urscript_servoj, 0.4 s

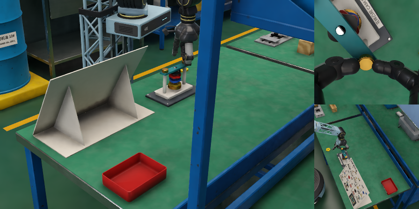R joints 76 34 50 112 -32 51 -135, 531 -354 978, -1 2 -100, -58 81 3, 18, tips 0 -23 157, 30 102 174, 0 19 159, -30 94 176. Torso joints 485. Base. Camera 1174 -1846 1640, -41 78 -47, 88 47 2
servoj([1.3208, 0.5904, 0.8647, 1.9516, -0.5575, 0.8868, -2.3522])
rq_move(225)
set_thumb([0.000, -0.023, 0.157])
set_index([0.030, 0.102, 0.174])
set_middle([0.000, 0.019, 0.159])
set_ring([-0.030, 0.094, 0.176])
set_torso([0.485])
set_base([0.000, 0.000, 0.0000])

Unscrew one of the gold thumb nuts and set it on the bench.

servoj([1.3955, 0.6603, 0.9939, 1.9532, -0.6859, 0.9446, -2.8048])
rq_move(249)
set_thumb([0.000, -0.015, 0.154])
set_index([0.030, 0.108, 0.169])
set_middle([0.000, 0.007, 0.153])
set_base([0.000, 0.000, 0.0002])
